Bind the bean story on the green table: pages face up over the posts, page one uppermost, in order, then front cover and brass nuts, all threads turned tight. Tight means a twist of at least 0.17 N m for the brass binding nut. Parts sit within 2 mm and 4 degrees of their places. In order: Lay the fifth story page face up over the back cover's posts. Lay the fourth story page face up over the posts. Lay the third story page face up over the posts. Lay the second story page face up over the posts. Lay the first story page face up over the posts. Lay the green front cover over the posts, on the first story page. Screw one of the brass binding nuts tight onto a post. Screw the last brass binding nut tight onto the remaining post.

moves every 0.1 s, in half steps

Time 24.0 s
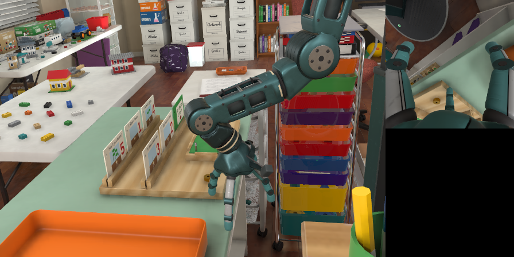C523 R515635453500600500402500481148t500416653i573542653m427542653e557550457

hold
R500496500499500506500
R499488498497500514500
R500476493495498525500t500506500i495497500m505497500
R502460489492496531500t500512500i490494500m510494500
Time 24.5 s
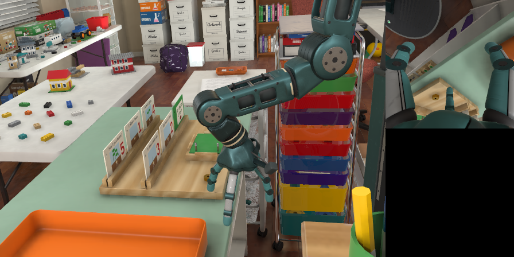C523 R514631452487599497403487480145t500419653i570540653m430540653e565552458

R504450481489490531500i490494500m510494500
R502446470488484529500t500509500i491495500m509495500
R500450460487478525500t500506500i491495500m509495500
R500454452487472520500t500505500i491495500m509495500
R501458450488468518500t500505500i491495500m509495500
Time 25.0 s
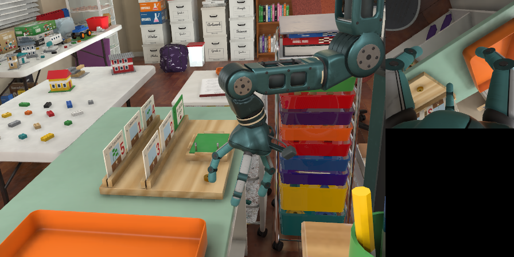C523 R514618442467593481414463465113t500433653i555532653m445532653e581553461

R505460449488468515500t500507500i491495500m509495500
R508464450489466512500t500508500i490495500m510495500
R510468449489466509500t500508500i490494500m510494500
R511472447488466508500t500508500i490494500m510494500
R513474446490464506500t500508500i490494500m510494500
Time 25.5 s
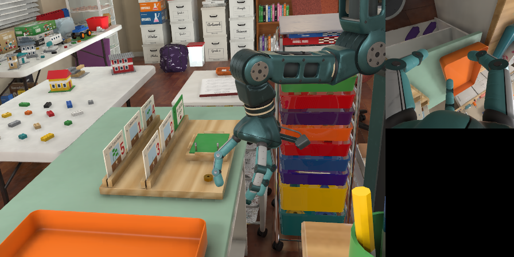C523 R517609427467587462432451446084t500444653i541524653m459524653e585552463

R516476447490464506500t500508500i490494500m510494500
R517476449490464506500t500508500i489494500m511494500
R521478451492464505500t500511500i489494500m511494500
R522476450492464505500t500512500i489493500m511493500
R526476452492464505500t500512500i490494500m510494500
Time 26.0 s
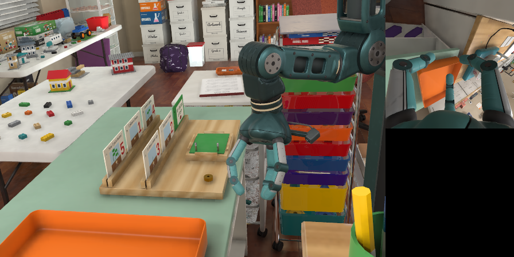C523 R523602413478582446456443431050t500459653i526515653m474515653e585552464

R527476454492464505500t500513499i495497499m505497499
R531478456492464505500t500513499i496498499m504498499
R532478458492464505500t500507499
R536476460492464505500t500504498i490494496m510494496
R536476463492464505500t500501500i499499500m501499500
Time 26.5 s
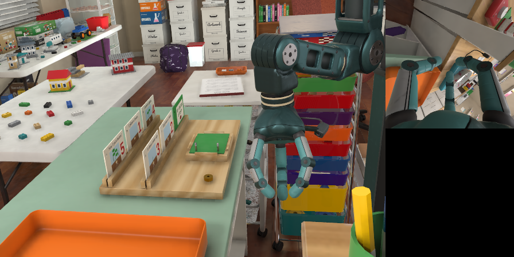C523 R532596402494577436483436425028t500473651i517510651m483510651e584552465

R537476465492464505500t500503501
R539478465492464505500t500502501
R542478469492464505500t500503501
R544478472492464505500t500506498i492495497m508495497
R545476474492464505500t500502500i501500500m499500500
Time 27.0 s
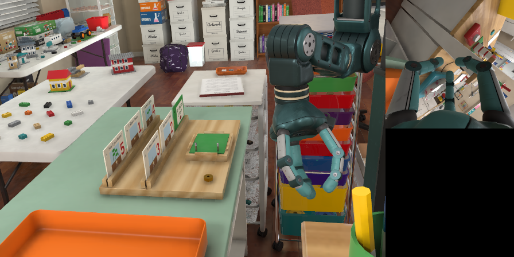C523 R543590393512572432511431429024t500478652i517510651m483510651e583552466

R546476475492464505500
R545478478492462505500
R545478481492464505500i502501501m498501501
R547478484492464505500
R548478486492464505500
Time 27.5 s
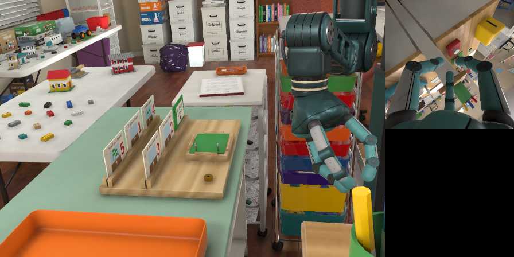C523 R556584388531568434537427443029t500477652i520512652m480512652e582552467

R549480487492464505500
R548480490492464505500
R548480493492464505500
R547480496492464505500
R548480497492464505500
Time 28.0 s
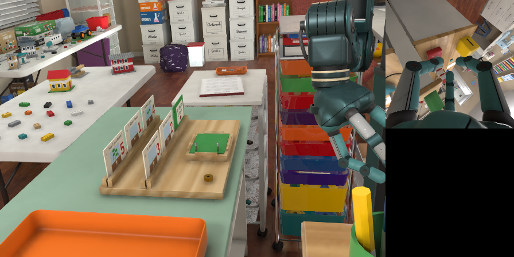C523 R570578386548566442557426464029t500477652i520512652m480512652e581552467

R548480500492464505500
R546480501492464505500
R544482502492466505500
R538486504493472504500
R529490505495478503500
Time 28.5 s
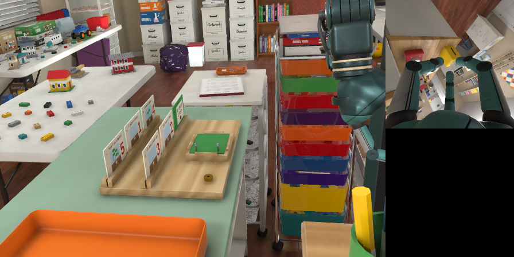C523 R581574387560565453568428487029t500477652i520512652m480512652e580552467

R518494505497486502500
R507496503498494501500
hold
R499500498
hold
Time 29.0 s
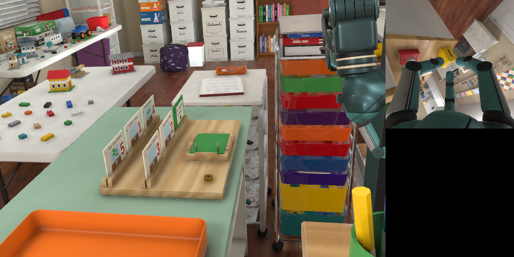C523 R583573387562565456569428491029t500477652i520512652m480512652e580552467

B500500499
B500500495
B500500489
B500500483
B500500478
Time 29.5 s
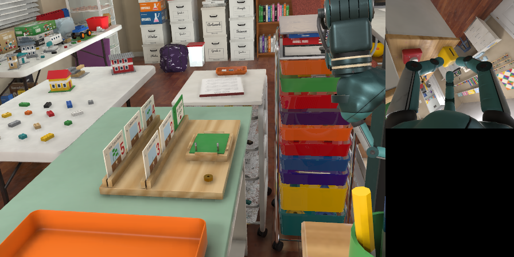C523 R580573388560565453569428489029t500477652i520512652m480512652e580552468

B500500473
B500500469
B501500464
B501500459
B500500454
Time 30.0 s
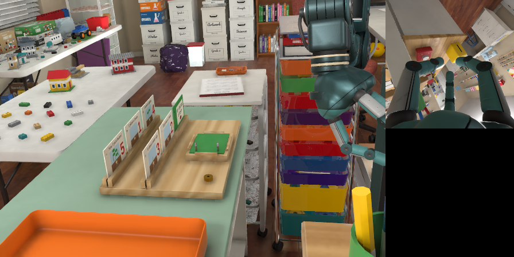C523 R570573391553565446567428480029t500477652i520512652m480512652e580552470

B500500449
B500500445
B501500441
B501500437
R498500501 B501500434
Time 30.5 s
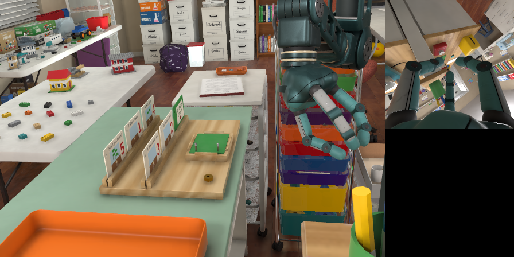C523 R555573398541565436561428466029t500477652i520512652m480512652e581552473

B500500431
B500500428
B500500424
B501500421
B501500419
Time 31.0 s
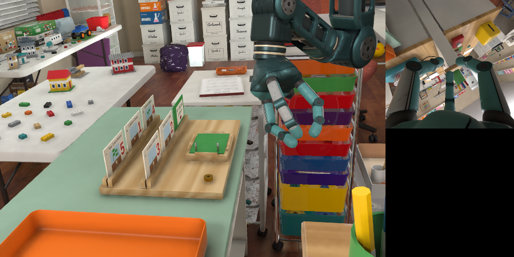C523 R538573412522565427549428451029t500477652i520512652m480512652e584552477

B501500416
B500500415
B501500413
B501500413
B501500411
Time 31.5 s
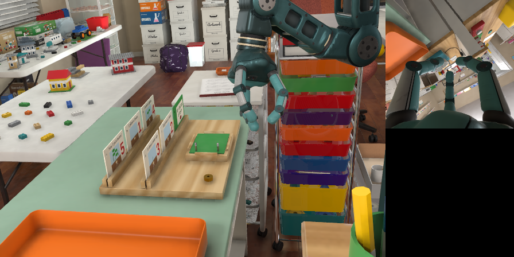C523 R524573433498565424531428438029t500477652i520512652m480512652e588552480

B500500411
B500500410
B501500411
B501500411
B501500413
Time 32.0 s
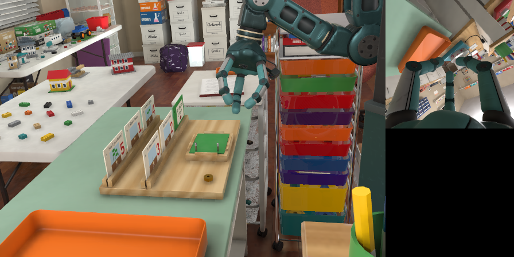C523 R518573458473565429510428431029t500477652i520512652m480512652e593552482

B501500413
B501500415
B500500416
B500500419
B501500421
